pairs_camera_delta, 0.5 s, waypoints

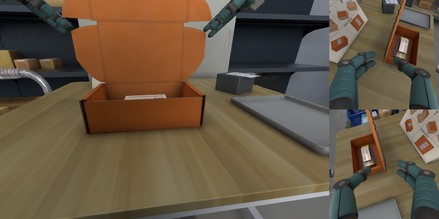R 138 -238 436, -72 62 31, 13 -31 94, 57, tips 0 -38 145, 12 36 146, -12 37 147. L -263 -220 388, 68 53 51, 42 29 -86, 40, tips 0 29 146, 12 -28 146, -12 -28 146. Base. Head -6 22. Camera 177, 0 -93 -37

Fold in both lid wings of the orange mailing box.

R: position x=-23 y=+22 z=+8 rotation rx=+0.9 ry=+0.1 rz=-0.1 grip=-24 thumb thumb_x=+0 thumb_y=+12 thumb_z=+0 index index_x=+0 index_y=-12 index_z=+0 middle middle_x=+0 middle_y=-12 middle_z=+0 | L: position x=+23 y=+20 z=+12 rotation rx=+0.8 ry=+0.5 rz=+0.2 grip=-10 thumb thumb_x=+0 thumb_y=-5 thumb_z=+0 index index_x=+0 index_y=+4 index_z=+1 middle middle_x=+0 middle_y=+5 middle_z=+0 | base forward=+0 left=+0 turn_left=+0.0
